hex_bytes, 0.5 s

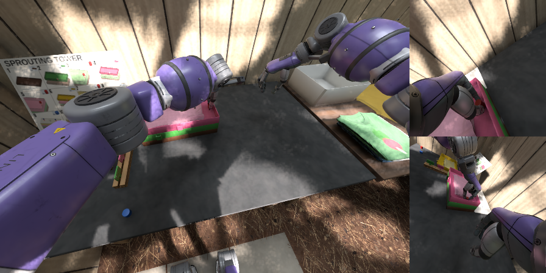R 260 313 498, 1 100 0, -92 0 39, 24, tips 15 27 124, 21 66 125, 4 67 125, -12 67 121. L 23 380 489, 0 100 0, 25 0 -97, 3, tips 15 -35 124, 15 -62 125, 6 -45 62, -10 -43 56. Base. Camera 481, 0 78 63, 100 0 0

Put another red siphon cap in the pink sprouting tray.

800800800800800800BFC800800800800800800800800800800800800804805861800800800FEE800800800800800800800800800800800800800800800
